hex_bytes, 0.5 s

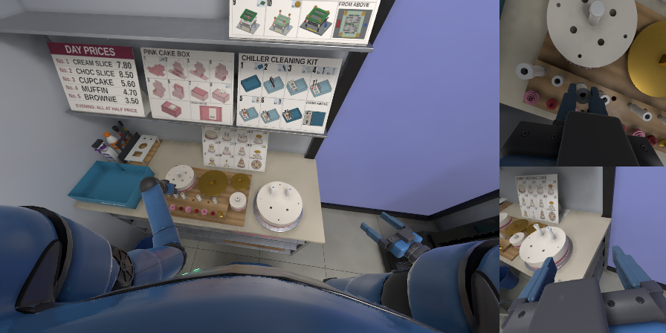R 483 649 198, -36 41 84, 92 -1 40, 94. L -423 825 414, -2 94 34, 100 0 7, 22. Base. Camera 940, 0 82 58, 100 0 0

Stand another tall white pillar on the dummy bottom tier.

8008008008008008000009039F33EC7D4809885FFF800800800
